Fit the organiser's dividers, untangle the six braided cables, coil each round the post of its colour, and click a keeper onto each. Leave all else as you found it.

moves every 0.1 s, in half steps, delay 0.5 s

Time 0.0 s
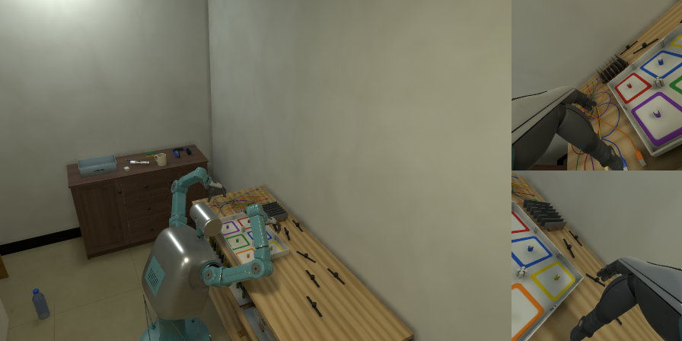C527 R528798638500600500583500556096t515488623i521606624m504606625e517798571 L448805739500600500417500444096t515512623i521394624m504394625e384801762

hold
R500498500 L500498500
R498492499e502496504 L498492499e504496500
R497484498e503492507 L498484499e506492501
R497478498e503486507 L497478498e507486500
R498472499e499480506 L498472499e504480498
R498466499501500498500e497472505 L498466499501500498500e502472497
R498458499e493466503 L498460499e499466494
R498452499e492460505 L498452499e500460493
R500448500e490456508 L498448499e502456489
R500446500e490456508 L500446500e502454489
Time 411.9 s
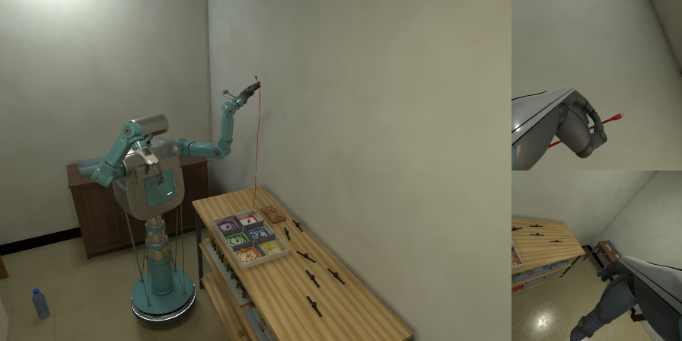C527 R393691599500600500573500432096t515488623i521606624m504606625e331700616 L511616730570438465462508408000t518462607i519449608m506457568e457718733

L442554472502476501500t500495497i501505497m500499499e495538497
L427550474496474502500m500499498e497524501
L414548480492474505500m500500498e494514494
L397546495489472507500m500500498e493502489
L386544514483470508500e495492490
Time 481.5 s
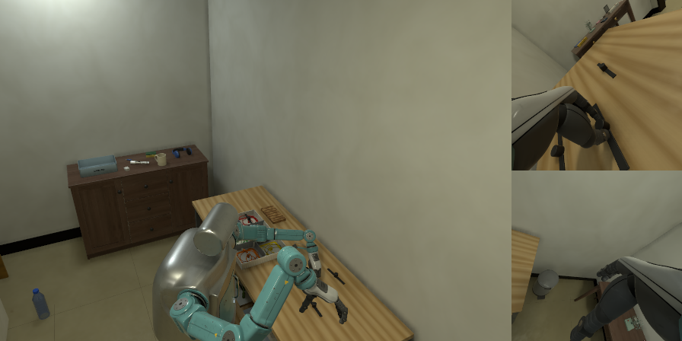C527 R558716437500600500597500478096t515488623i521606624m504606625e497724416 L590846610500600500462500592009t515470625i515436626m507456574e514795635

Lm500500497
Lm500500497
hold
Lm500500497
hold
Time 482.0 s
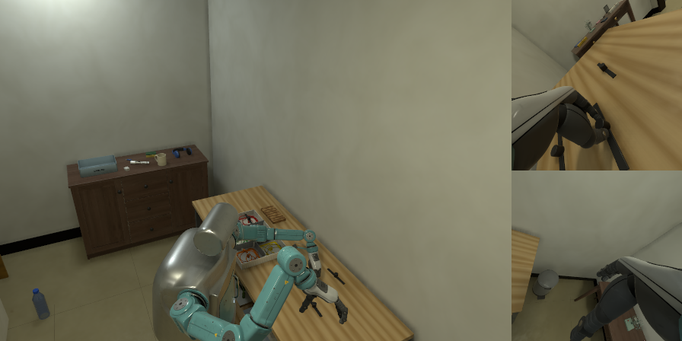C527 R558716437500600500597500478096t515488623i521606624m504606625e497724416 L590846610500600500462500592006t515468624i516437625m507456570e514795635

L500498500m500500497
L500484500
L499464502
L495444504
L488434509500498500500
L469440523500494500500
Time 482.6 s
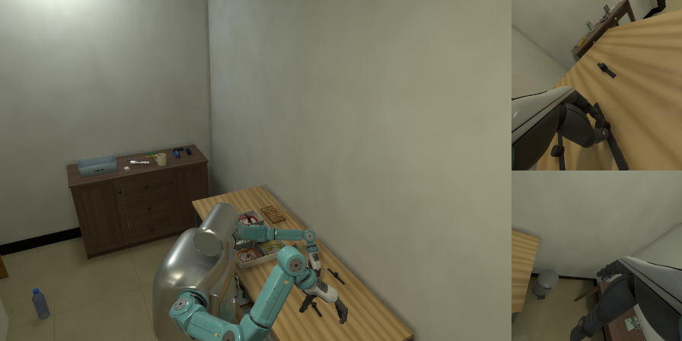C527 R558716437500600500597500478096t515488623i521606624m504606625e497724416 L590846610500600500462500592006t515468624i516437625m507456565e514795635

L448454539500492500500
L431472551500490500500e424476552
L422486558500490500500e413484545
L413494561499488502500e405496533
L407498567499488502500
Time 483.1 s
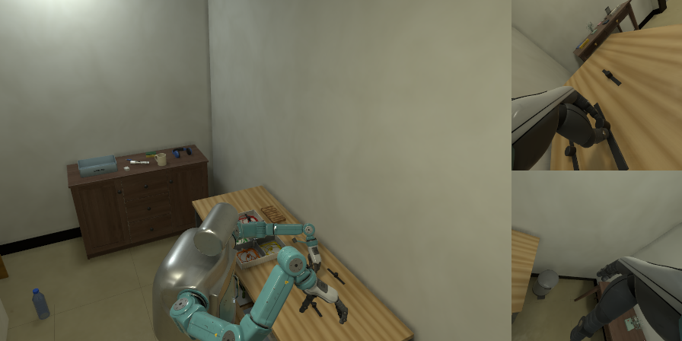C527 R558716436500600500597500478096t515488623i521606624m504606625e497724416 L588834611500600500461500592006t515468624i516437625m507456563e512791638

L401500573499486502500
L391502581502484501500
L387502585502484501500
L384502586501484503500
L384502586501484503500
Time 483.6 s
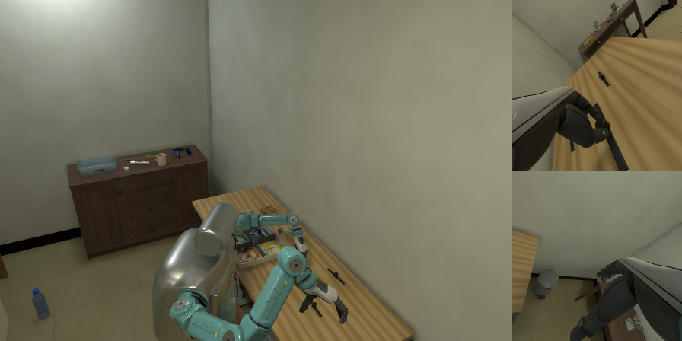C527 R558716437500600500597500478096t515488623i521606624m504606625e497724416 L569828624500600500452500588006t515468624i516437625m507456563e492786650

L384502586501482503500
L384502586499482502500
L383502583499484502500t503482494m500499499
L383502583499484502500
L382504585501484503500
